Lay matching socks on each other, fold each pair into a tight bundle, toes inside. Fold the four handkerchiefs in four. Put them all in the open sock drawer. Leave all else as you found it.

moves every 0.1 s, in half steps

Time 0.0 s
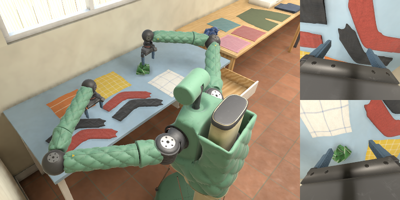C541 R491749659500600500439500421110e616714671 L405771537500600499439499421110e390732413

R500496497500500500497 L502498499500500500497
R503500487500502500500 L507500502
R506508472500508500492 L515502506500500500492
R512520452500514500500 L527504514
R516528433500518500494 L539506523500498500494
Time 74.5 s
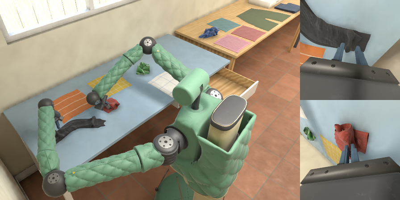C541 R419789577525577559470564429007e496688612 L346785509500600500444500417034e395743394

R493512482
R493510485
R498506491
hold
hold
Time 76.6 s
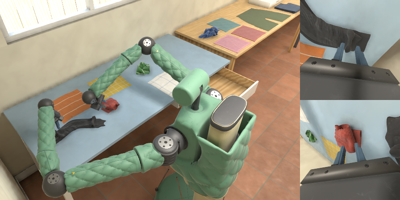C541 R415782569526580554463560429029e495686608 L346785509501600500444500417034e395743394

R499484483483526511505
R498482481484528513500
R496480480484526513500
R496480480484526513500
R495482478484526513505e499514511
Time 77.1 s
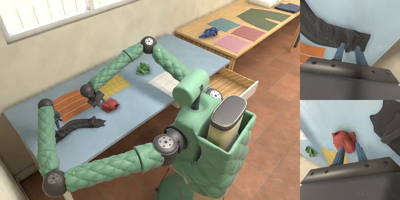C541 R414778564528589537443546432034e498687614 L346785509500600500444500417034e395743394

R495486478484526513500e498514510
R495490478484526513500e499516511
R497494477484526513500
R497496477487526513505
R496498475491528515500
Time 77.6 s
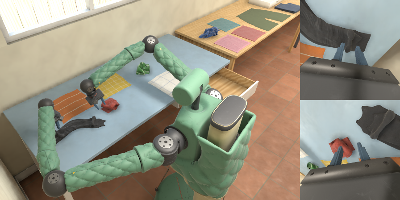C541 R412776558523596517422529445044e500688618 L346785509501600500444500417034e395743394

R496500475493528516500
R497502474494528518500
R499504473494528518505
R499506473494528518500e496502498
R497506471493528516503
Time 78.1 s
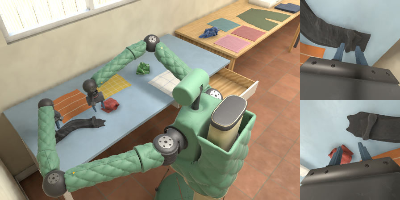C541 R411778551512599508407514465049e502687620 L346785509500600500444500417034e395743394

R499506470493528516500
R501508469494526518500
R501512469494526518500
R499512467494526515504
R499510473494522512500
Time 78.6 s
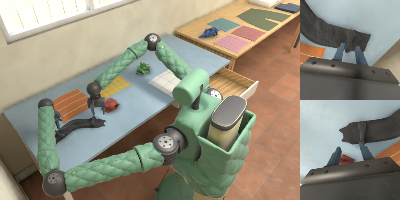C541 R410781543499600501401499488056e503685619 L346785509500600500444500417034e395743394

R501506482496516511500
R502504490498510507500
hold
hold
hold
R497500500500500500503
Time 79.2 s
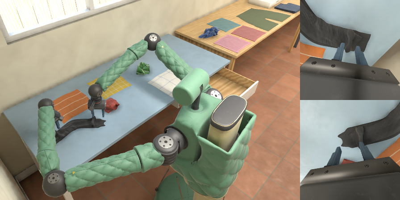C541 R409783540494600500400494496056e503684619 L346785509500600500444500417034e395743394

R490504498500500500510 L504498502
R482512497e472522481 L505504503
R478518495500498500512 L507508502
R481524495 L507514502
R486526496499498498500 L504516502
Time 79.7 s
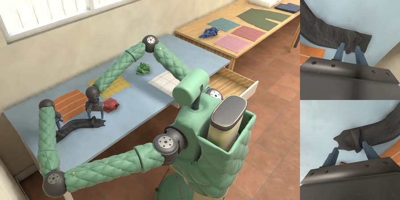C541 R404787539494600500400494496075e499687616 L346787510500600500444500417034e395744394

R496528498 L504522502
R500532500500500500500 L504526502
R503532500 L503532500
R503530500 L502530499
R503524500 L502526499
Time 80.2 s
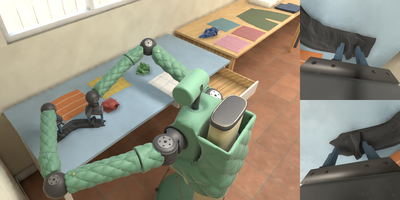C541 R403795539495600499400495495075e496692616 L347795510500600499444500417034e395746393

R503518500 L503518500
L504508502
R503500500 L504498502501500502497
hold
hold
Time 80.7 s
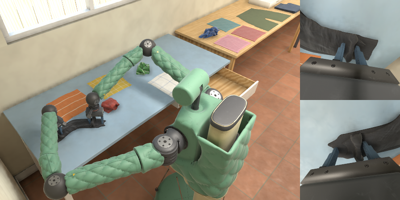C541 R403798539495600499400495495075e496694616 L347798510500600500444500417031e395747393

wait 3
R503498500 L503498500
R503500500 L503500500
R503502500 L502502499
R503502500 L502502499
R503504500 L503502500
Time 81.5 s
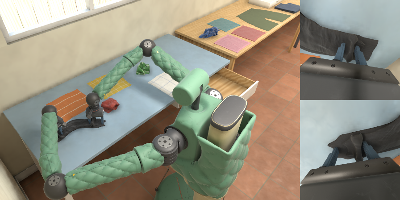C541 R403799539495600499400495495074e495694616 L347799510500600500444500417031e395748393

L503502500
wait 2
L503502500
hold
R500504500501500502493 L503502500500500500508
R500502500
R497502500498500501486 L502502499499500498514
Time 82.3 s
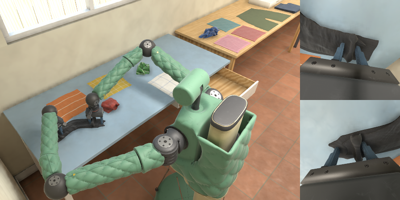C541 R403799539495600500400495495061e495694615 L347799510500600500444500417044e395748393

R496502501498500501500 L499502496
R493500501500500503493 L498504494500500500507
R492500499 L498502491
R493500498501500502493 L498502491500500500506
R494502499500500500500 L497502493
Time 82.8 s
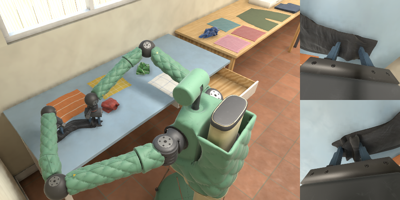C541 R401799539495600500400495496047e494695615 L346799509500600500444500417057e396748392

R494500499500500500493 L498502494500500500507
R493500501 L498502494
R494500499498500501493 L499502493500498500507
R494500499 L498502491
R494500499500500500493 L497502493
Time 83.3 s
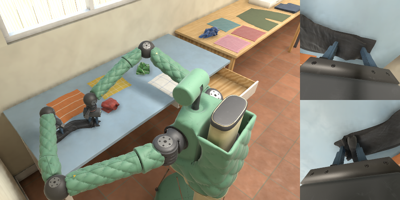C541 R399799539495600499400495496026e493696615 L345799507500600500445501417070e396748391

R494500499 L497502493
R494502499500500500493 L498502494
R494502499
R494500499500500500494
R493500501
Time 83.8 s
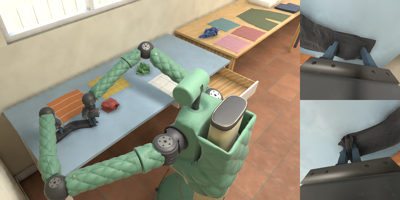C541 R397799539495600499400495496014e492697613 L344799506501600500445501417070e396748391

R493502501500500500487
R494502499
R496502501
R496502501 L502504499
hold
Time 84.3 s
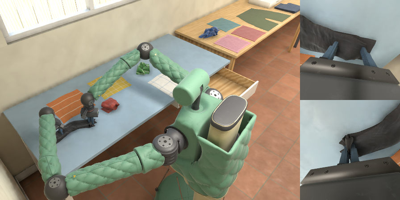C541 R395799539495600499400495496007e491698613 L344799506500600500445501417070e396748391

hold
hold
L502486499498500501500
L503464497498502501497
L506438495498506501500
L511418488500510500500
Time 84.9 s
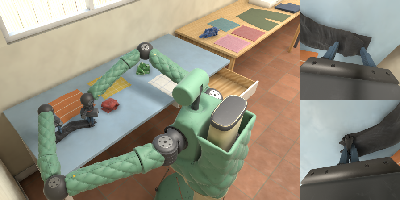C541 R395799539495600499400495496007e491698613 L344791505500600500442500418067e396747391

L521418472500514500500
L533428455500516500500e516484466
L541438446500518500500e522486457
L546444442500518500496e525488454
L549452440500522500500
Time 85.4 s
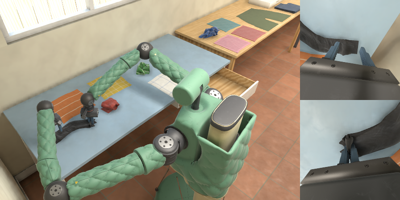C541 R395799539494600499400494496007e491698613 L353775493500600500431500428063e402742380

L552460437500526500500
L555466438500528500500
L557472436497528500497
L548480448497522500500
L537486463499516498500
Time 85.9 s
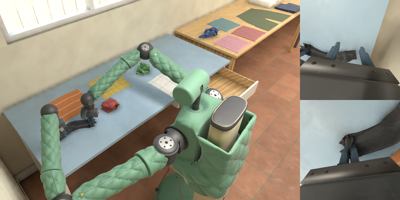C541 R395799539494600499400494496007e491698613 L366768478499600500416499445060e411742365

L521492481
hold
L503496500500500500500
hold
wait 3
R503492500502500499500
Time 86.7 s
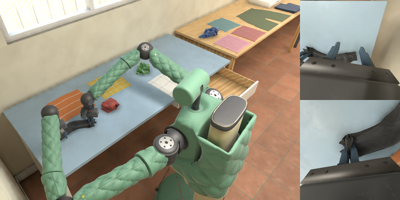C541 R395799539495600499400494496007e491698613 L367767476500600500415500447060e413742363

R500482500502498496500
R496470498502498493500
R492460499502498490500
R489456499503498487500
R485456497502498486500
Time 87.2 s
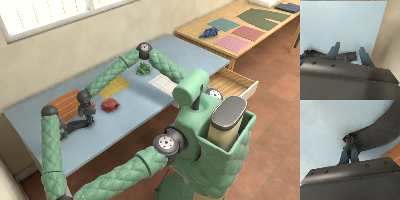C541 R393792539501600501400501494007e490697610 L367767476500600500415500447060e413742363

R481462495502498483500
R476466496502496478500
R473472496504496476500
R469476497504496476500 L503498500
R468484495504496476500
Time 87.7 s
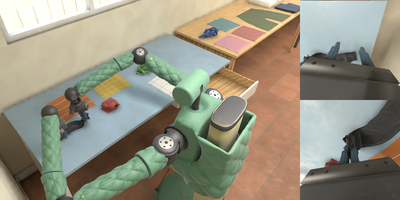C541 R385784538520598503402520492007e482701599 L367768476500600500415500447060e413742363

R468496495503496475500
R468506495503496475500
R469510497503496475500
R472516494502496478500
R476520496502496480500
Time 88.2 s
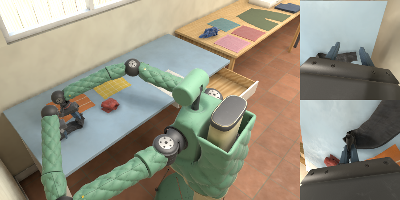C541 R376786536541591505410541489007e470713582 L367768476500600500415500447060e413742363

R480524498503498485500
R482528497501498489500
R487526497501498494500
R496522501499498496500
R501510502
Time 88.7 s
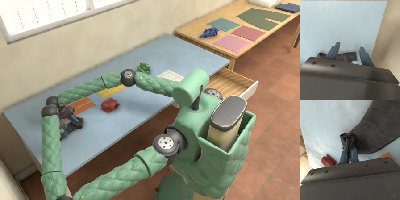C541 R372793535549587507414550488006e465724571 L367768476500600500415500447060e413742363

R504502502
hold
hold
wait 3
R506496501502500499510
R507496502500500500508
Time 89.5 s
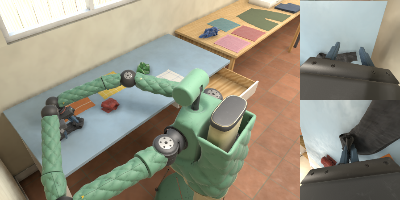C541 R372793536550586507414550488012e465725571 L367768476500600500415500447060e413742363

R508494501
R510494502500500500506
R508494501
R508496501
hold
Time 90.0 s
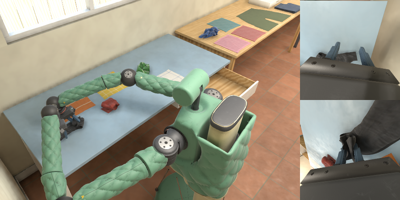C541 R373793536550586507414550488022e465723572 L367768476500600500415500447060e413742363

R503494500
R491482495
R480468491e480556447
R477450493500498503500e481566454 L503496500
R487454503498498504500e485548469
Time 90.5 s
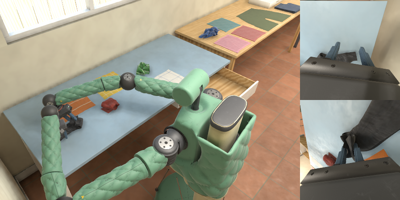C541 R368786534549587507414549487022e464728569 L367768476500600500415500447060e413742363

hold
R505492503
hold
hold
hold
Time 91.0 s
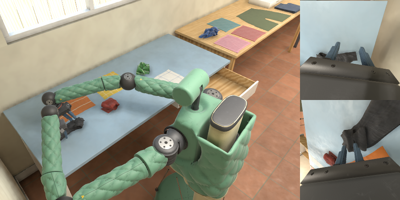C541 R368784535548587507414549487022e464729569 L367768476500600500415500447060e413742363

hold
hold
L510496512498502504500
L517496527498506510500
L525498547497510515500
L529498559494512518500e471490541
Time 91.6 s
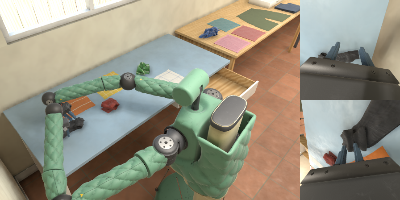C541 R368784535548587507414549487022e464729569 L369768480496600499414495449060e411742366

L533500566494512521500
L531498567493512523500
L530502569493514523500
L527502568492514522500
L527504568493514523500
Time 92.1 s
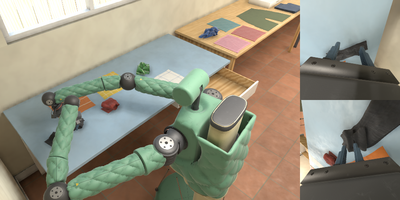C541 R368784535548587507414549487022e464729569 L376769497476597494411476460060e402739379

L524502568493514523500
L525504570493514523500
L522508569492510525500e467496573
L520516569490510526500e469492579
L517518569489510524503e469500579
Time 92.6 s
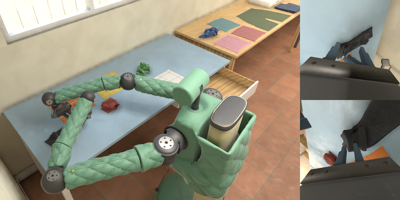C541 R368784535548587507414549487022e464729569 L382771514455589491415455472060e394737397

L514524566490508523500e473504581
L512526562490508523500e476506578
L510530564492508525500e480486578
L509528562490508523500e483476578
L507524551492508519500e489470563
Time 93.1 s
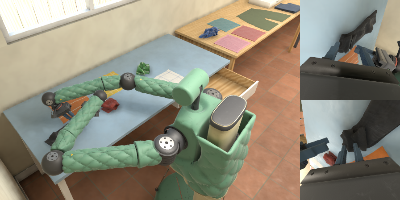C541 R368784535548587507414549487022e464729569 L384779532435575488427434484063e388734418

L506518536494506512500e495472548
L503508516498502507500e499480524
Le499500511
L503496500
hold
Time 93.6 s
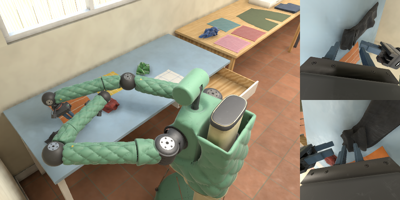C541 R368784535548587507414549487022e464729569 L385782537430571487430429488063e388729425

R504496502 L501498502
R498490507499500506500 L501502502
R492482512498498514503 L500506500500502500500
R484470525496496524500 L499510498
R480458539495496529504 L496514498500502500500
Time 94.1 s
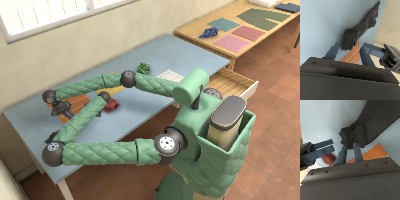C541 R366781537540591507410541485025e465726573 L384784537430571488430429489063e388730424

R482452548495494532500 L494518499500504500500
R489456550494490531500 L493518501
R495456558493488529500 L492518499
R503458564491488528503 L492516499500502503500
R511458571493488526500 L489514499
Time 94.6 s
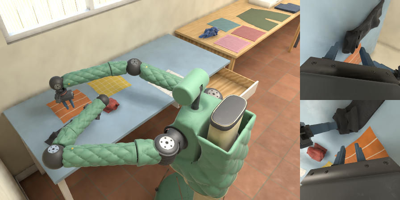C541 R363771551515599504404515476029e474715594 L382789537430571489430429490063e388733423

R518462570493488523500 L489512499
R524466568494488518500 L490510498e500504497
R531470570496488511504 L493508498e499504496
R536474571498488507500
R540478568500488503500 L500496500
